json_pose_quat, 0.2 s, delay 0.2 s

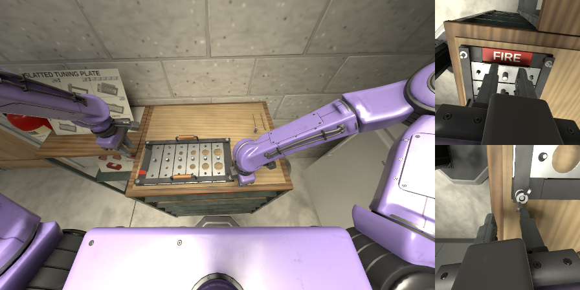R 311 -89 64, 0 0 -100, 97 24 0, 37. L 410 353 131, -1 0 -100, 100 -4 -1, 28. Base. Head 0 58. Camera 120 -2 628, 53 0 -85, 0 -100 0
{"right": {"position": [0.311, -0.089, 0.064], "rotation": [0.000, -0.618, -0.787, -0.003], "gripper": 0.037}, "left": {"position": [0.410, 0.353, 0.131], "rotation": [0.002, -0.720, -0.694, 0.002], "gripper": 0.028}, "base": [0.000, 0.000, 0.000], "head": [-0.003, 1.012]}

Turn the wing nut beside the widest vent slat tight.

{"right": {"position": [0.290, -0.052, 0.064], "rotation": [0.000, -0.538, -0.843, 0.002], "gripper": 0.036}, "left": {"position": [0.409, 0.354, 0.130]}}
